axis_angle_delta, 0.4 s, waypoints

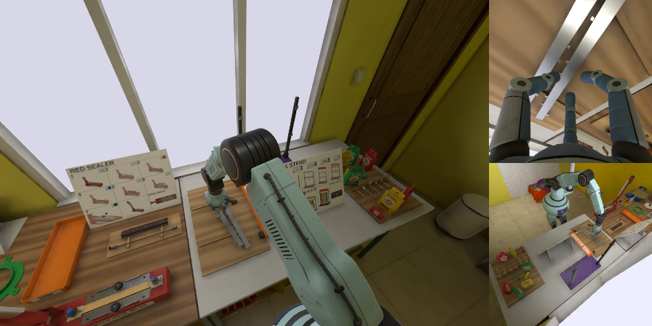R 555 121 839, 0 0 -100, -25 97 0, 37, tips 0 -27 146, 23 14 147, -23 13 146. Base. Camera 47 180 1578, 70 -26 -66, -35 -94 0

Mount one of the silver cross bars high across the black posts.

position: -0.3 0.2 -3.6; rotation: 0.21 -0.58 -0.79 0.2; gripper: 3.8; index: 0.0 0.0 0.0; middle: 0.0 -0.1 -0.1
